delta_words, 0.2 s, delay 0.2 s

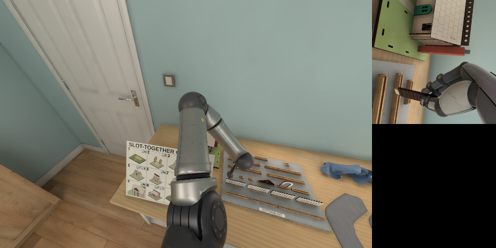R 271 568 398, 53 82 20, -36 1 93, 0, tips 13 32 104, 20 43 106, 5 43 105, -8 35 47. Base. Head -75 40. Camera 712, 0 64 76, 100 0 0

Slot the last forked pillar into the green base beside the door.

R left 62 down 5 away 39 ccw 20 open 1t501514495i498492497m500494497r500500500 B500500500 E501500
